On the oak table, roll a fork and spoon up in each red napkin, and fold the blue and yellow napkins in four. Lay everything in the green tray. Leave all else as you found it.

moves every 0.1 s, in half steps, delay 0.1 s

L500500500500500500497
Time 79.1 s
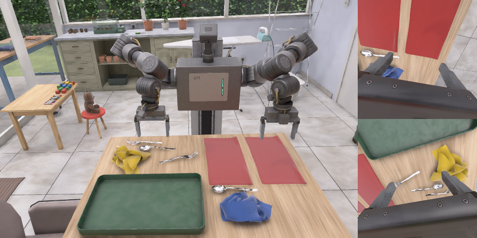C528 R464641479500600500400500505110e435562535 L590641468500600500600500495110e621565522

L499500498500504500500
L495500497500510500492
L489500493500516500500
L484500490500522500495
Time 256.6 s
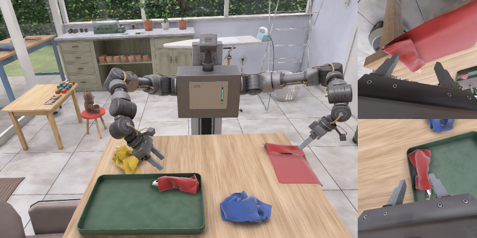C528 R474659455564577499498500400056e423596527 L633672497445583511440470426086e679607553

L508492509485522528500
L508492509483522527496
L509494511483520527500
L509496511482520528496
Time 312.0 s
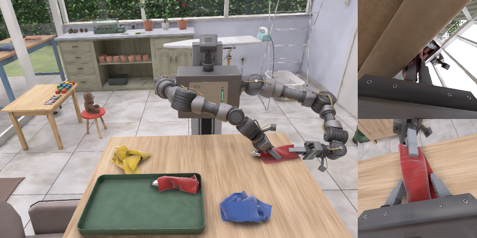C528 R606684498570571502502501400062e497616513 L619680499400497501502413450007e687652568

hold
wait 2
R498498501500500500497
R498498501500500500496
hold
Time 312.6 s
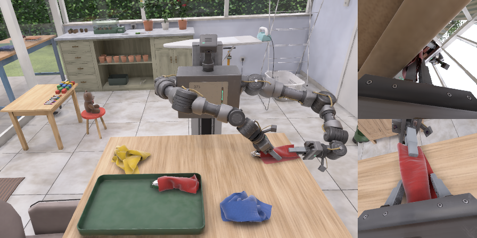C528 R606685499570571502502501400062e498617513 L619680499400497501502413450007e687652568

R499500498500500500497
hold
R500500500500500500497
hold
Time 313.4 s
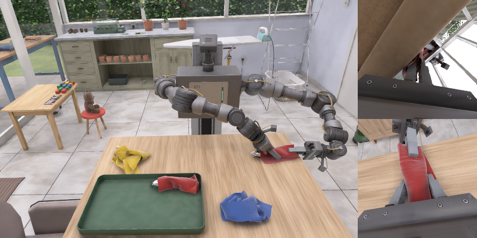C528 R606685499570571502502501400049e498617513 L619680499400497501502413450007e687652568

R500500500500500500497
hold
R498500501500500500497
hold
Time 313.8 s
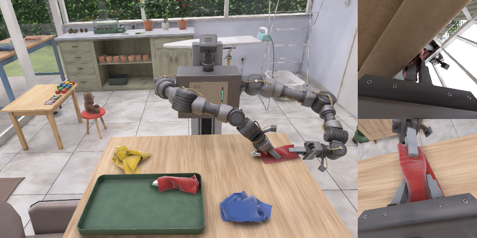C528 R606685498571571502502500400043e498617513 L619680499400497501502413450007e687652568

R500500500500500500497
R500498500
R500500500500500500497
hold
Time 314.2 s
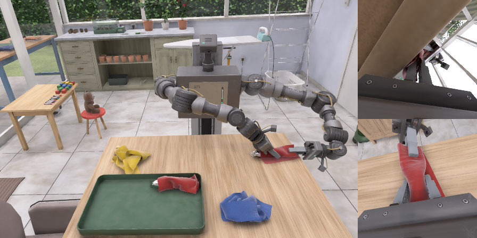C528 R606685499571571502502500400037e498617513 L619680499400497501502413450007e687652568

R499500498500500500497
hold
R498498501500500500497
hold
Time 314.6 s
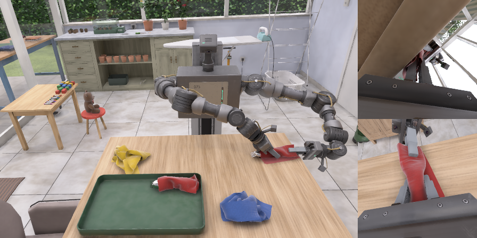C528 R606685499571571502502500400028e498617513 L619680499400497501502413451008e687652568

R500500500500500500497
hold
R499500498500500500497
hold
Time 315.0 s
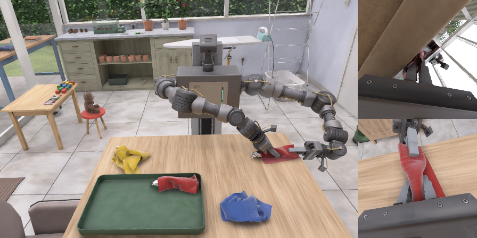C528 R606685499571571502502501400025e498617513 L619680499400497501502413450008e687652568

R499500498500502500497
hold
R500500500500500500497
hold
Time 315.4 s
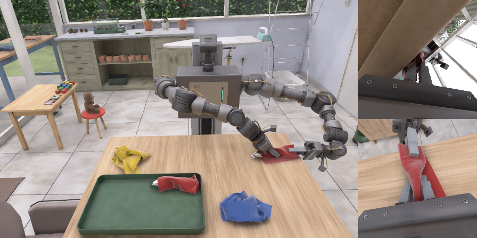C528 R606685499571571502502501400020e498617513 L619680499400497501503413450008e687653568

hold
hold
hold
R499500498
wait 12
L498500501500502497511
hold
hold
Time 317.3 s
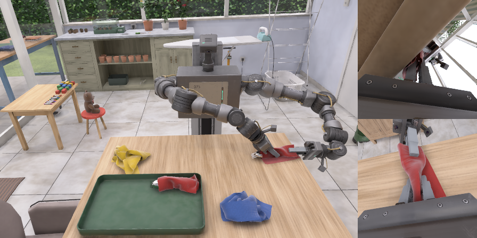C528 R606685499571571502502501400020e498617513 L619680499400497501502413450008e687653568

R500500500500500500497 L500500503
hold
hold
R500500500500500500497
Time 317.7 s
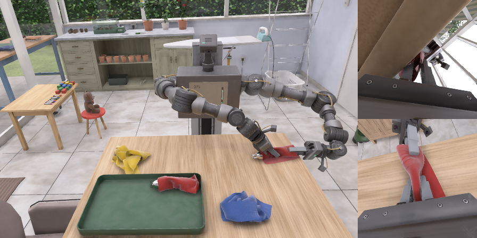C528 R606685498571571502502501400016e498617513 L619680499400497502501413450019e687652568

hold
R500500500500500500497
hold
hold
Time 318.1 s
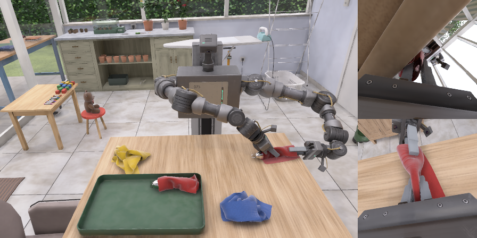C528 R606685498571571502502501400013e498617513 L619680499400498502501413450019e687652568

hold
L506500501
L513500500
L523500499
L527498498
